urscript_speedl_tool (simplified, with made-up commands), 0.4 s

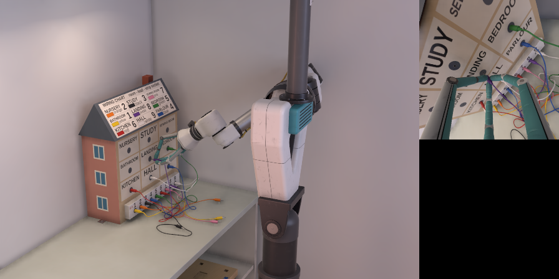R -200 821 2132, -71 62 34, 56 79 -27, 8, tips 0 -11 198, 8 5 199, -9 5 199. Base. Camera 1011, 0 33 94, 100 1 0

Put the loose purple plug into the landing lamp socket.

speedl(in_tool([0.001, -0.021, 0.022, 0.00, 0.00, 0.00]), a=5)
rq_move(248)
set_thumb([0.000, 0.000, 0.000])
set_index([0.000, 0.000, 0.000])
set_middle([0.003, 0.000, 0.000])
set_base([0.000, 0.000, 0.000])
